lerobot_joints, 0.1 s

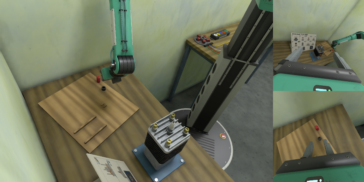R joints 19 71 -71 91 48 -77 -8, 274 -618 129, -37 -46 -81, -70 71 -8, 38. L joints 26 33 -21 112 -88 66 -24, 556 101 520, 18 -92 -34, -91 -29 29, 110. Torso joints 933. Camera 889 -360 754, -68 -12 -72, -29 95 11
{"right_j1.pos": 19.1, "right_j2.pos": 71.1, "right_j3.pos": -71.0, "right_j4.pos": 91.1, "right_j5.pos": 48.2, "right_j6.pos": -77.1, "right_j7.pos": -7.7, "right_grip.pos": 34, "left_j1.pos": 26.2, "left_j2.pos": 33.4, "left_j3.pos": -20.8, "left_j4.pos": 112.4, "left_j5.pos": -88.0, "left_j6.pos": 66.0, "left_j7.pos": -24.0, "left_grip.pos": 100, "t1.pos": 933.0}

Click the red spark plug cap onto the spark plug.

{"right_j1.pos": 17.2, "right_j2.pos": 69.6, "right_j3.pos": -73.1, "right_j4.pos": 84.3, "right_j5.pos": 46.7, "right_j6.pos": -72.7, "right_j7.pos": -14.6, "right_grip.pos": 34, "left_j1.pos": 26.2, "left_j2.pos": 33.4, "left_j3.pos": -20.7, "left_j4.pos": 112.4, "left_j5.pos": -88.0, "left_j6.pos": 66.0, "left_j7.pos": -24.0, "left_grip.pos": 100, "t1.pos": 932.9}
